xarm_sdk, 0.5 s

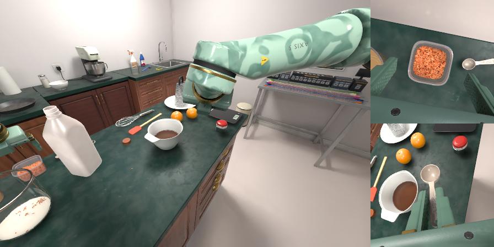R 482 -207 341, 66 -29 -69, -51 -85 -13, 12. L 672 440 158, 31 20 -93, 52 -86 -1, 102. Base. Head -19 34. Camera 150 -29 532, 78 -27 -56, -33 -94 0
right.set_servo_cartesian([481.7, -207.1, 340.6, -169.5, -45.3, -38.2])
right.set_gripper_position(95)
left.set_servo_cartesian([672.3, 440.4, 157.8, -179.6, -21.7, 31.0])
left.set_gripper_position(791)
base.move(0.0, 0.0, 0.0)
head.move(-19.4, 34.3)

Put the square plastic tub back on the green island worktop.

right.set_servo_cartesian([482.1, -207.0, 340.4, -169.5, -45.3, -38.2])
right.set_gripper_position(68)
left.set_servo_cartesian([671.9, 440.2, 159.5, -179.6, -21.6, 31.1])
base.move(-0.1, 0.1, 0.0)
head.move(-19.3, 34.3)
